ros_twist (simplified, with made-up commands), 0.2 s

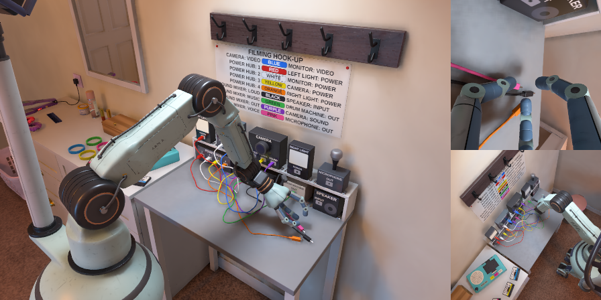R 551 -261 48, 24 -70 -67, -46 -69 56, 32, tips 0 -24 147, 21 12 146, -21 12 146. Base. Camera -289 -666 863, 65 56 -51, 64 -77 -4

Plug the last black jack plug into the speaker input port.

twist: {linear: {x: -0.021, y: 0.008, z: 0.007}, angular: {x: 0.04, y: -0.18, z: -0.65}}
gripper: {position: 0.033}
thumb: {thumb_x: 0.000, thumb_y: 0.000, thumb_z: 0.000}
index: {index_x: 0.000, index_y: 0.000, index_z: 0.000}
middle: {middle_x: 0.000, middle_y: 0.000, middle_z: 0.000}
cmd_vel: {linear: {x: 0.000, y: 0.000}, angular: {z: 0.00}}
